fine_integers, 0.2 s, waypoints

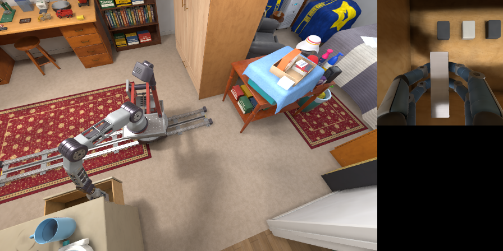R 817 -368 475, 33 6 -94, 18 -98 0, 21, tips 18 -19 146, 18 18 146, -18 18 146, -18 -19 146. Base. Camera 1029 290 1905, -48 10 -87, 16 99 2
81669,-36847,47532,-30578,-2721,-5230,2075,1799,-1883,14590,1842,1792,14622,-1842,1762,14577,-1842,-1926,14558,0,0,0

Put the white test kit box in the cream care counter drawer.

81669,-36847,47132,-30579,-2722,-5227,592,1800,-143,13850,1842,-762,13456,-1842,-544,13576,-1842,428,13535,1,23,3
